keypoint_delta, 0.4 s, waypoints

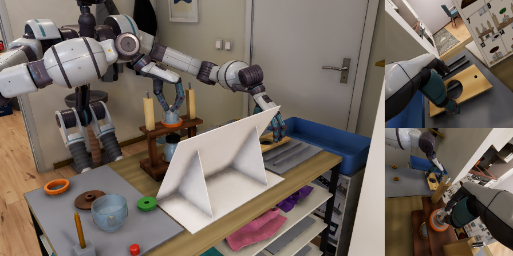R -90 340 1052, 6 100 2, 100 -6 -8, 7, tips 22 43 153, 30 74 155, 6 67 153. L 291 517 1186, 0 100 0, -61 0 79, 106, tips 21 5 154, 34 -121 155, 9 -121 154. Base. Camera 588, -1 38 93, 100 3 0

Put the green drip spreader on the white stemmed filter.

R498425494482501503519499494t500490500i500509500m500514501 L500500500t500500500m500499500 B500500500
